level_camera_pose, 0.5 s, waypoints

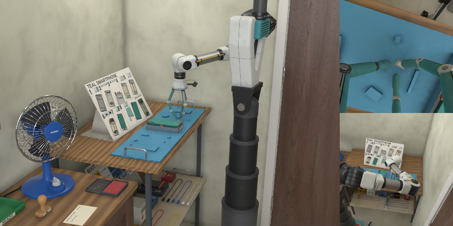R 55 768 2246, 0 100 0, -53 0 -85, 22, tips 0 -17 200, 15 9 200, -15 9 200. Base. Camera 809, 0 32 95, 100 -1 0
R514692812500600500447500415022t500500500i500500500m500500500 B500500500

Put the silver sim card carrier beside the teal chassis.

R513696810500600500456500410022t500500499
